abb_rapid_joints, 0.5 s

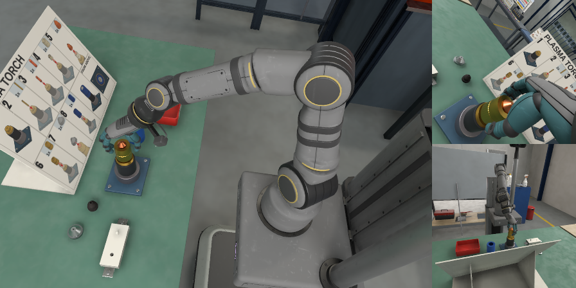R joints 59 11 45 117 20 23 -43, 488 -71 139, -1 -1 -100, 99 17 -1, 48, tips 13 9 105, 18 69 105, 3 70 105. Torso joints 565. Base. Camera 304 345 815, -5 -57 -82, -99 -9 12
MoveAbsJ [58.8,11.0,44.6,117.5,19.8,22.7,-42.8], vmax, fine, tool0;
g_MoveTo 48.1;
Set_thumb [13.0,8.7,104.6];
Set_index [18.1,69.1,105.3];
Set_middle [3.1,69.6,105.0];
Set_torso [565.2];
Set_base [0.0,0.0,0.0];

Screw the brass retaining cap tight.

MoveAbsJ [59.0,41.5,52.0,85.3,6.3,68.4,-96.0], vmax, fine, tool0;
g_MoveTo 48.5;
Set_thumb [13.1,8.2,104.5];
Set_index [18.1,69.3,105.3];
Set_middle [3.1,69.8,105.0];
Set_base [0.0,-0.2,0.0];
